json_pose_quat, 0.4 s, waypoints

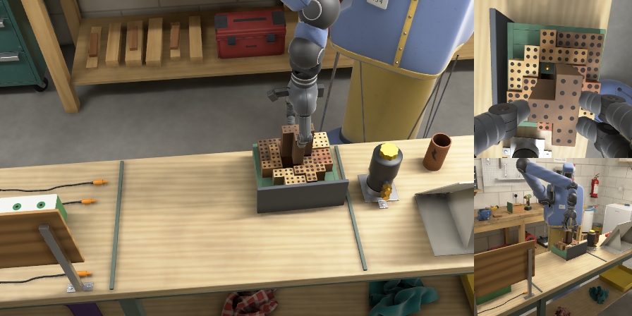R 666 -61 209, 0 0 -100, -82 -58 0, 49, tips 0 -36 176, 15 36 178, -15 36 178. Base. Camera 1534 279 1258, -53 -33 -78, -49 87 -3
{"arm": {"position": [0.666, -0.061, 0.209], "rotation": [0.001, -0.888, 0.460, 0.001], "gripper": 0.049, "thumb": [0.000, -0.036, 0.176], "index": [0.015, 0.036, 0.178], "middle": [-0.015, 0.036, 0.178]}, "base": [0.000, 0.000, 0.000]}

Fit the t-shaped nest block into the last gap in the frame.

{"arm": {"position": [0.665, -0.061, 0.199], "rotation": [0.005, -0.888, 0.460, 0.003], "gripper": 0.035, "thumb": [0.000, -0.015, 0.170], "index": [0.015, 0.019, 0.174], "middle": [-0.015, 0.018, 0.174]}}
